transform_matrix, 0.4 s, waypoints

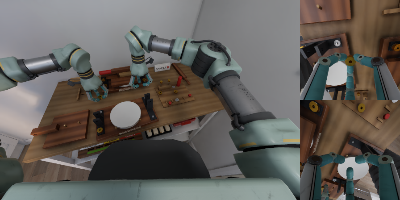R 542 49 162, -1 1 -100, -96 -27 1, 28, tips 0 -22 132, 19 11 132, -19 11 132. L 488 282 122, 0 0 -100, 77 64 1, 21, tips 0 19 146, 16 -8 146, -17 -9 146. Base. Camera 105 1 552, 64 -1 -77, -1 -100 0
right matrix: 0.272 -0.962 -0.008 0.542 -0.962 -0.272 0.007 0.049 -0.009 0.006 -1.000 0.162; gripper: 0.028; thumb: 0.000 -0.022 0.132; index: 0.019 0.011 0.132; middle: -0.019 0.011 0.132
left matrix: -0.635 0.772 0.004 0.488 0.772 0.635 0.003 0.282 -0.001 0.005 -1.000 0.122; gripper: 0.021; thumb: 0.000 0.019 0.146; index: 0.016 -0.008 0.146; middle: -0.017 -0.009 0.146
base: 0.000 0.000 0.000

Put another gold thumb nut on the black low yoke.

right matrix: 0.272 -0.962 -0.007 0.542 -0.962 -0.272 0.006 0.049 -0.008 0.005 -1.000 0.162
left matrix: -0.608 0.794 0.004 0.434 0.794 0.608 0.001 0.299 -0.001 0.004 -1.000 0.076; gripper: 0.007; thumb: -0.001 0.006 0.140; index: 0.003 0.000 0.139; middle: -0.004 0.000 0.139
